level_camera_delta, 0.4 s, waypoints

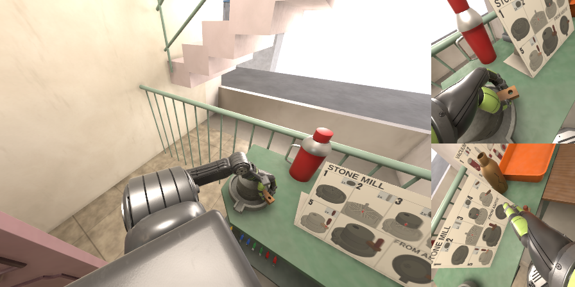R 468 404 35, -5 54 84, 83 49 -27, 30, tips 55 104 74, 26 144 97, 4 154 102, -18 145 98, -41 125 83. L 216 556 325, 18 94 -29, -86 1 -50, 22, tips 16 -28 125, 24 -64 125, 8 -64 125, -10 -43 56, -22 -42 51. Base. Head 62 40. Camera 667, 0 64 77, 100 0 0

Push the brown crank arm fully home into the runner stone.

R501500500500500500500t500500501i500499501m500500500l501500500 L523499521501463500486t503460482i498516494m498517492r500500500l500500500 B500500500 E499500
